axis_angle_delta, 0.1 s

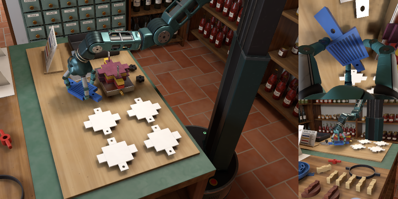R 615 193 58, -1 -1 -100, -100 8 1, 95, tips 0 -60 153, 44 25 152, -49 28 153. Base. Camera 363 1169 856, -3 -76 -65, -100 -1 6

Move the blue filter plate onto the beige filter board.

position: 0.0 0.0 -1.4; rotation: 0.64 -0.75 0.17 0.6; gripper: 8.0; thumb: 0.0 1.3 0.0; index: -1.6 -1.0 -0.3; middle: 2.1 -1.2 -0.2
base: 0.0 0.0 0.0
